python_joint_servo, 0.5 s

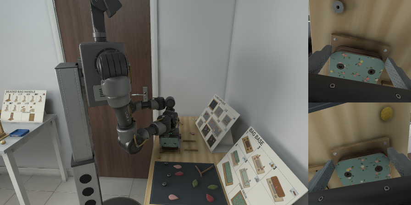R joints 4 -6 -24 94 -15 -97 -27, 403 -52 52, 2 5 -100, -91 41 0, 107. L joints 15 -7 -2 81 -19 -98 -91, 497 161 52, -2 -6 -100, 91 -41 0, 107. Torso joints 924. Base. Camera -8 -965 714, 30 89 -34, 94 -33 -2
right.servo_j([0.069, -0.109, -0.417, 1.634, -0.259, -1.701, -0.468])
right.gripper.move(0.107)
left.servo_j([0.262, -0.116, -0.029, 1.418, -0.340, -1.712, -1.596])
left.gripper.move(0.107)
torso.move(0.924)
base.move(0.000, 0.000, 0.000)

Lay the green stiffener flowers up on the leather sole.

right.servo_j([0.071, -0.100, -0.433, 1.616, -0.255, -1.671, -0.454])
right.gripper.move(0.103)
left.servo_j([0.264, -0.109, -0.036, 1.390, -0.339, -1.686, -1.592])
left.gripper.move(0.103)
